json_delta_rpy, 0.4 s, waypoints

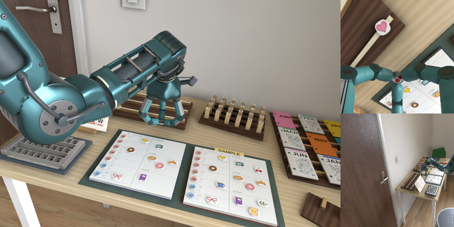R 489 -187 40, 1 1 -100, -99 -17 -1, 17, tips 0 -16 136, 15 9 136, -15 8 136. Base. Camera -62 -282 410, 85 11 -51, 18 -98 8

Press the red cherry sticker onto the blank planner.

{"arm": {"position": {"x": -68.6, "y": -50.3, "z": -12.0}, "rotation": {"roll": -0.5, "pitch": 0.2, "yaw": -5.7}, "grip": 0.01, "thumb": {"thumb_x": 0.0, "thumb_y": 3.3, "thumb_z": -2.7}, "index": {"index_x": -4.7, "index_y": -2.8, "index_z": -2.6}, "middle": {"middle_x": 5.7, "middle_y": -2.8, "middle_z": -3.4}}, "base": {"forward": -0.1, "left": 0.0, "turn_left": 0.0}}
